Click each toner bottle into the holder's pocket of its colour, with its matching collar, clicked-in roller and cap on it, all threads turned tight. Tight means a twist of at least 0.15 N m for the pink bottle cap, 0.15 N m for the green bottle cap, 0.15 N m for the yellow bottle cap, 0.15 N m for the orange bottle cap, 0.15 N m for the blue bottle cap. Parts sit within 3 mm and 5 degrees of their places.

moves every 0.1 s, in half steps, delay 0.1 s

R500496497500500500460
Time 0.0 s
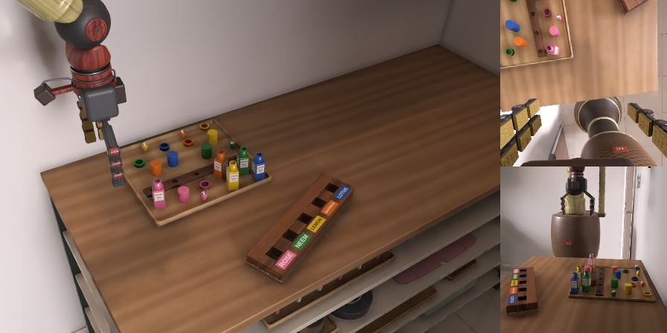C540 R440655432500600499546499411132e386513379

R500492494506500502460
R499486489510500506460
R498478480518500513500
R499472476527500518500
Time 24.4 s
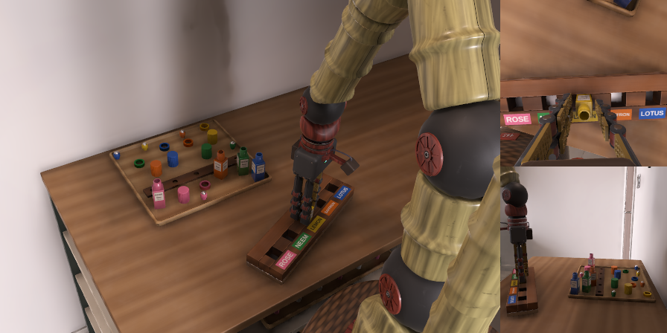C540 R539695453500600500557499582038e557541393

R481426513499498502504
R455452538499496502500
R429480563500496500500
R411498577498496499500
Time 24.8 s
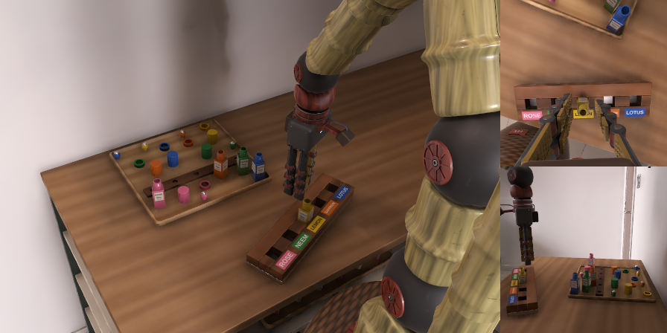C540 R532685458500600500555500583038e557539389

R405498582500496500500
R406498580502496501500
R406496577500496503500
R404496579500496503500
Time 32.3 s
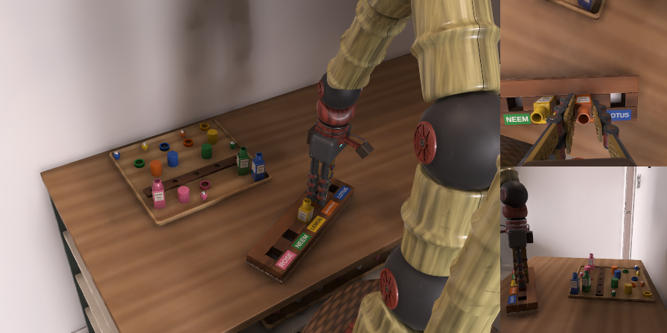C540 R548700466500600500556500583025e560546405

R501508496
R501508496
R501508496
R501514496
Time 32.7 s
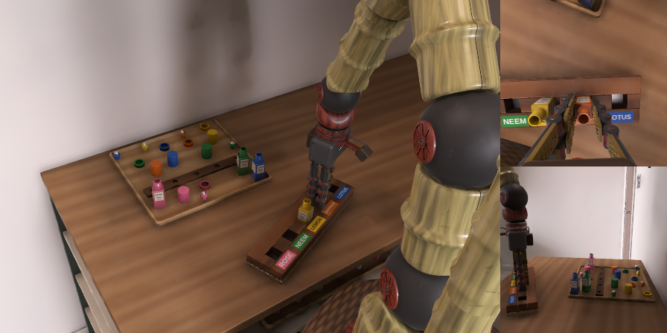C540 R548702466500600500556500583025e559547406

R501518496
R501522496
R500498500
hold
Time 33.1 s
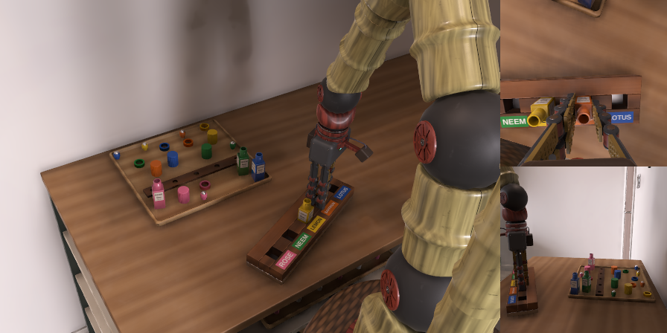C540 R548702466500600500556500583025e559548407

R500498497
hold
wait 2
R500494497
R500492497
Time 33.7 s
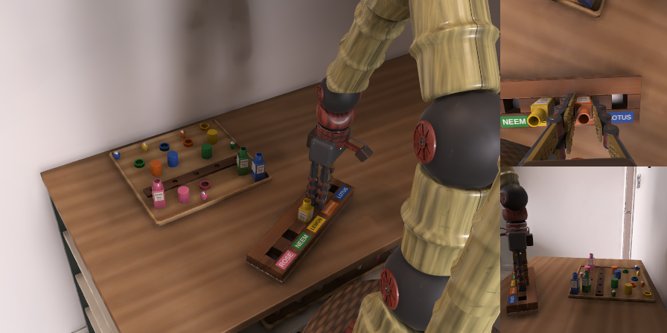C540 R548702466500600500556500583025e559547406

hold
hold
hold
R500496497500500500513
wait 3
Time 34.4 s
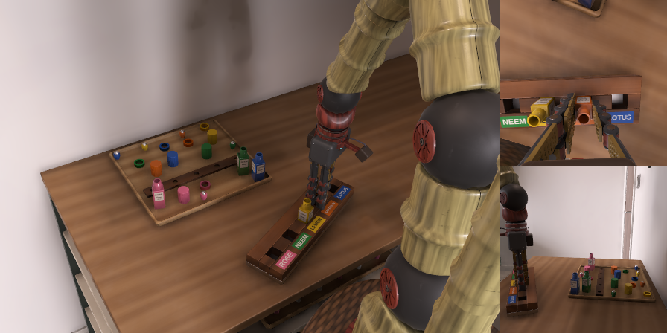C540 R548702466500600500556500583025e559547406

hold
hold
hold
hold
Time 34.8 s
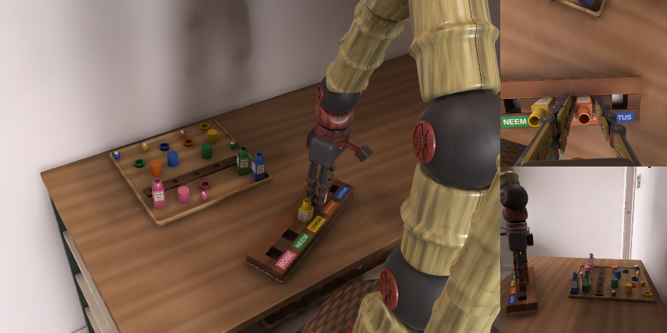C540 R548702466500600500556500583038e559547406

hold
hold
R501460498
R498426499500502500504
R489414507500510500500
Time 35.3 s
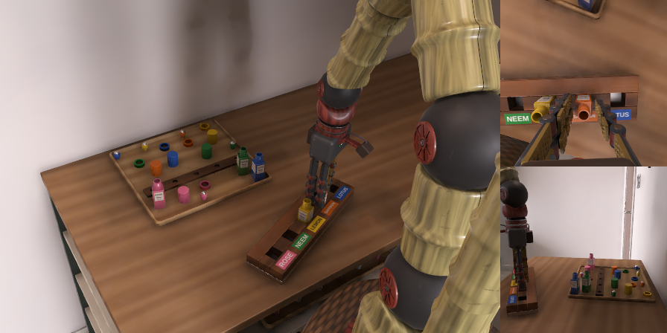C540 R548695466500600500557500582038e560544401

R476428516500520500500
R445456540499528502500
R417482561499534502500
R400498575498536499500
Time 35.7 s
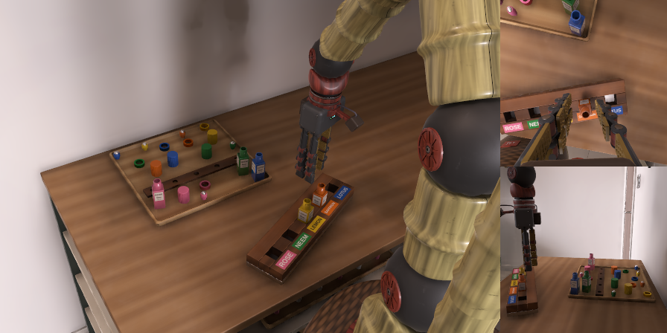C540 R540685472499600500569500572042e559542398

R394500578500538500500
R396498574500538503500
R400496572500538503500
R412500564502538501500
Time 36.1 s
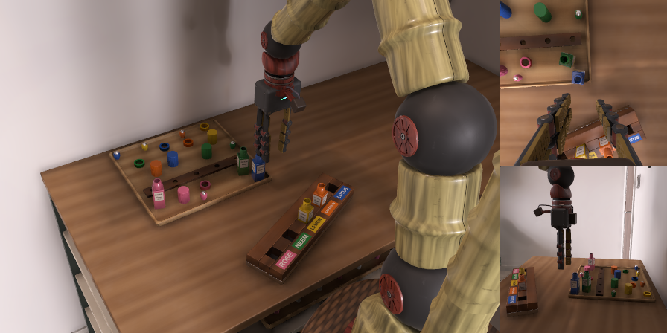C540 R517685489500600499586500550042e548549411

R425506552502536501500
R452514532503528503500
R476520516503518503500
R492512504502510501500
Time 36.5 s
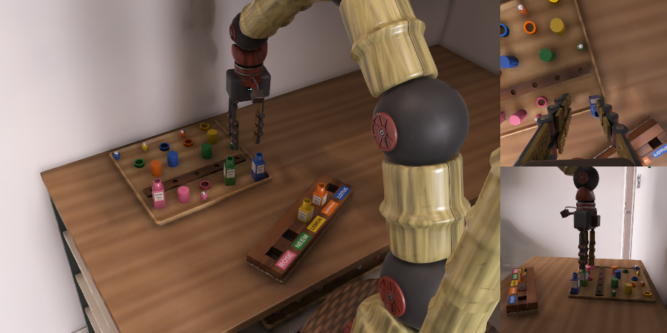C540 R504688499501600499596500529042e540557420

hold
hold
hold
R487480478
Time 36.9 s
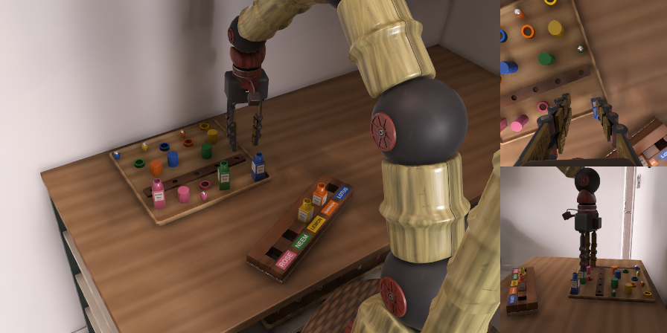C540 R503689499500600500597500526042e539559422

R471468460502502501500
R457474440502504501500
R450496432500504500500
R462516449
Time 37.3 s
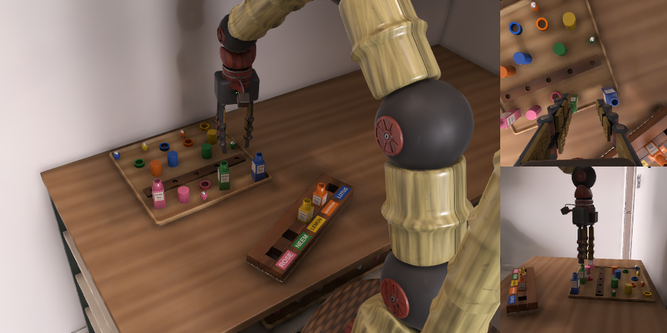C540 R496685490500600500597500524042e538555416

R479524472497502500500
R495516490499502502500
hold
hold
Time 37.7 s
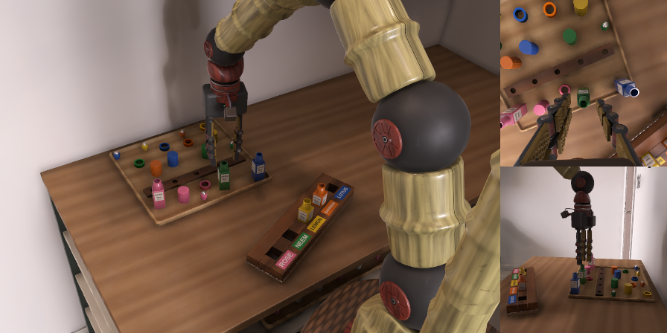C540 R492690485500600500597500523042e534555414

R501496496
hold
hold
R501498498
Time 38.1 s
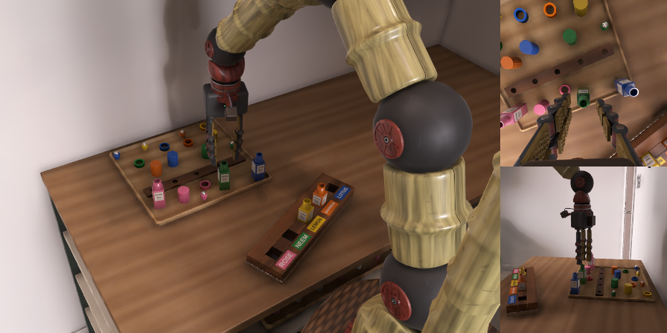C540 R492689485500600500597500523042e534555414

R501498498
hold
hold
R501518496
R501542493
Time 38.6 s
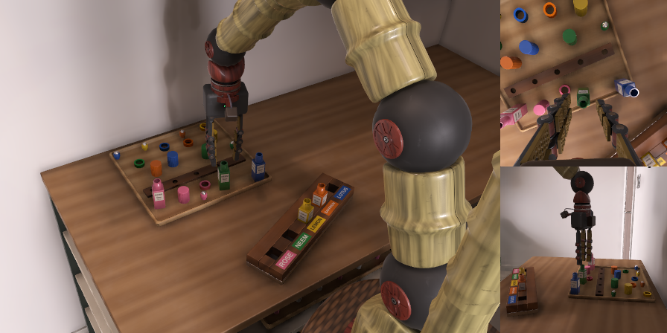C540 R492690485500600500597500523042e534555414

R501562493
R500562497500498500500
R500542497
R501516498
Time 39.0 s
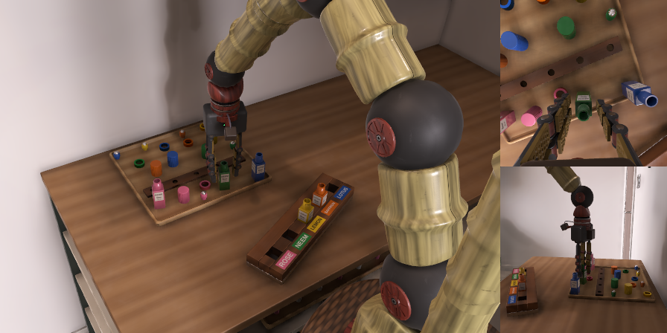C540 R492703484500600499597500524042e531561419

hold
hold
hold
R500496497500500500477
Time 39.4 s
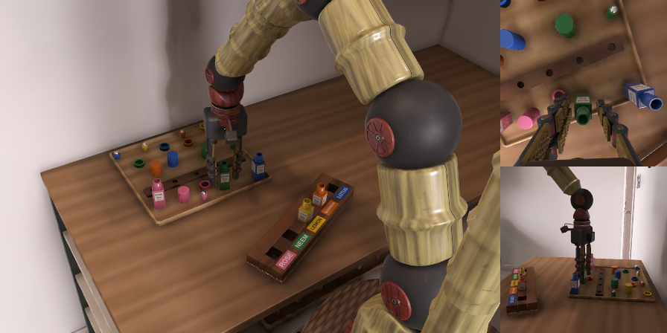C540 R492704484500600500597500524042e531562419

hold
hold
hold
hold
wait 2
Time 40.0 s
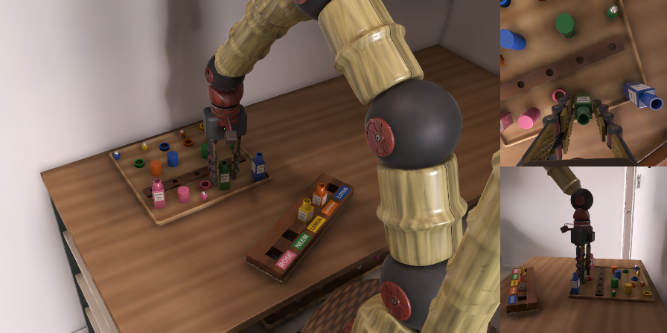C540 R492704484500600499597500524028e531562419

hold
hold
R501498498500500500492
hold
hold
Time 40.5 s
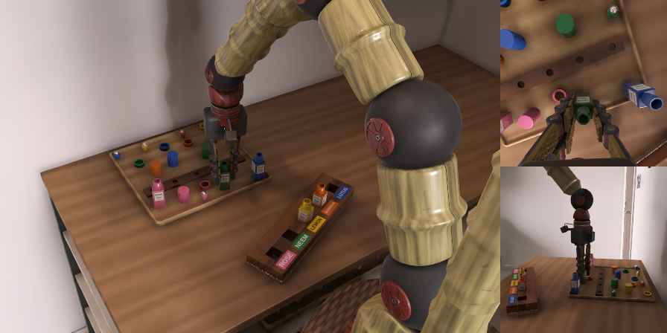C540 R492704484500600499597500524025e531562420

hold
hold
hold
R501462498
R501426498
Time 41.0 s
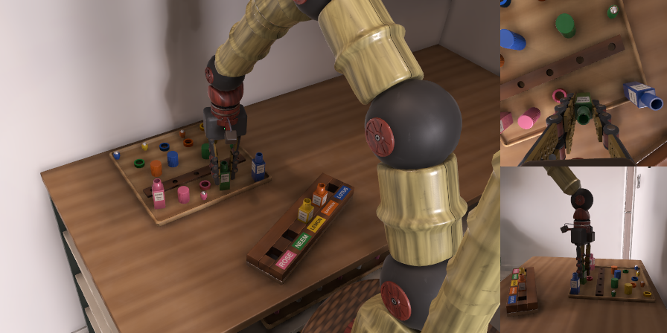C540 R492704484500600499597500524025e532561418

R503402497502496501500
R510406485500490500500
R531428461500478500500
R554458436500468500500
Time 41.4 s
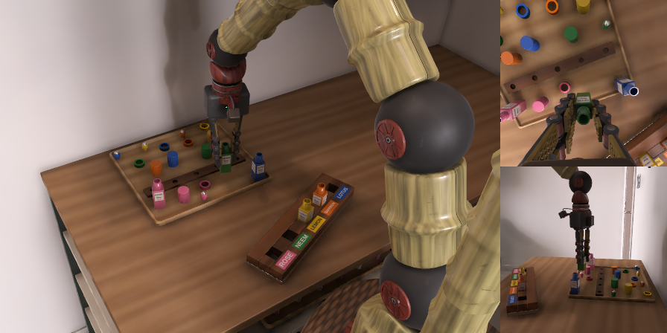C540 R493685483499600500596501529025e538551408

R574476416500464500500
R580478405498462499500
R584480401498462499500
R584482401498462499500
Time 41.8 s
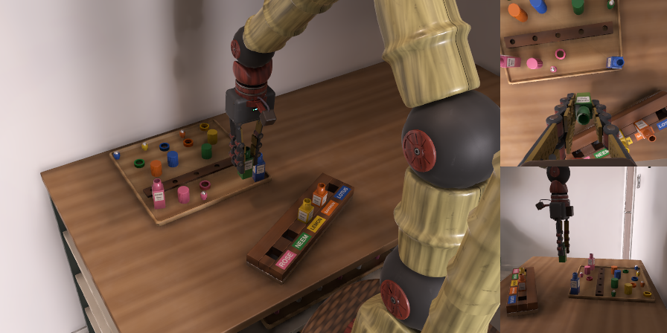C540 R509680464499600500584501554025e549541392

R581484404497462497500
R577490408497462497500
R562508427498464499500
R545528447498468499500
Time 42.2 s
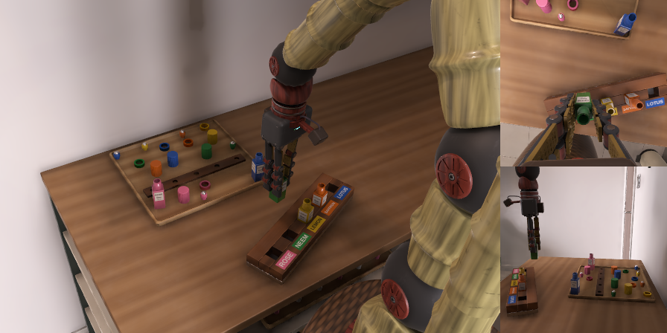C540 R524678447499600500568501573025e558536379

R525554471497482497500
R509568489498494499500e478518554
R503558500e477518552
R503536500e486514532
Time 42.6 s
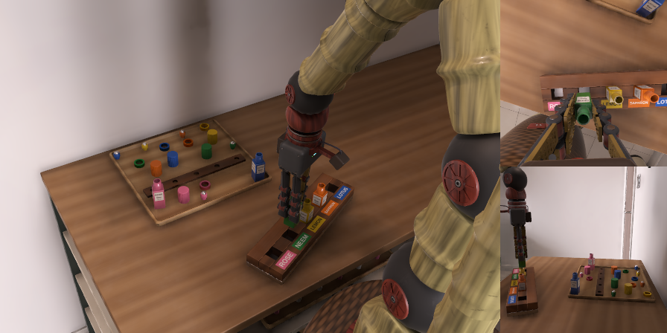C540 R530690439500600498557502582025e556539384

R504514495e493508515
Re498504506
R501496498
hold
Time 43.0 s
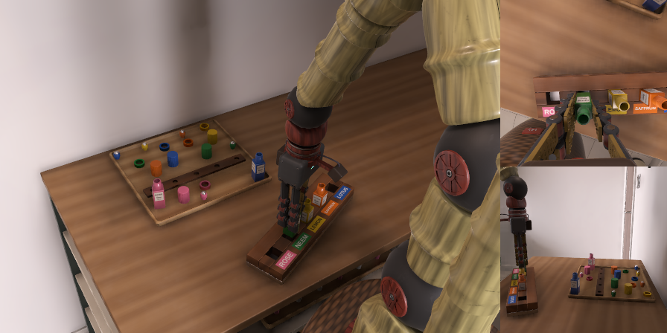C540 R530694439499600499557502582025e556539385

hold
hold
hold
hold
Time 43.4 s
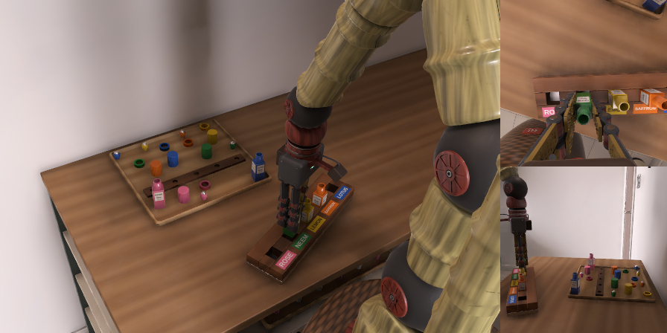C540 R530694439499600498557502582025e555539385

hold
R501498498
R501504498503500500500
R500508497
R501508496
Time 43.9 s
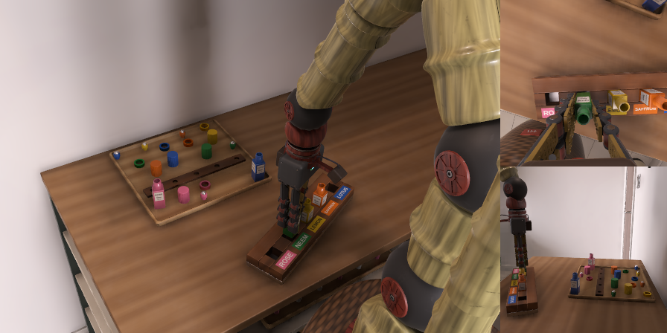C540 R530695439500600500557501582025e555540386

R501506498
R501508498
R501508498
R501508498
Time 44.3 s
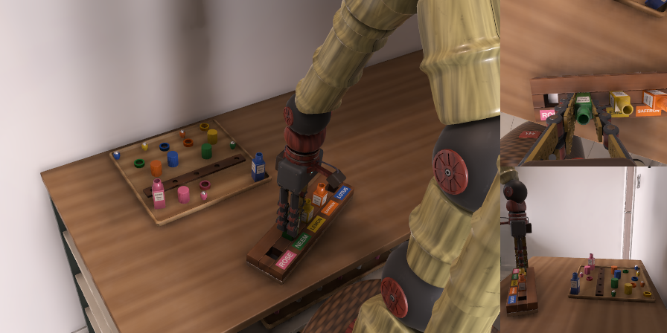C540 R530698439500600500557501582025e554541388

R501508498
R501508498
R501508498
R501508498
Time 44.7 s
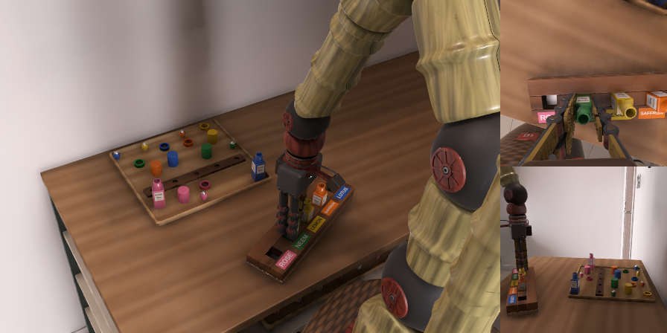C540 R530700439500600500557501582025e554542389

R501508498
R501508498
R503508497
R503508497
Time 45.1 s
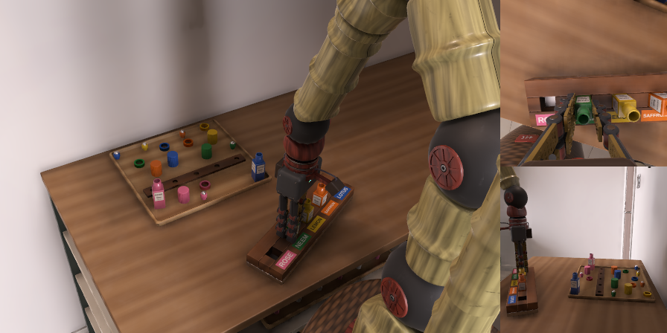C540 R530702439500600500557501582025e553543391

R503514497
R504518495
R504522495
R501498498
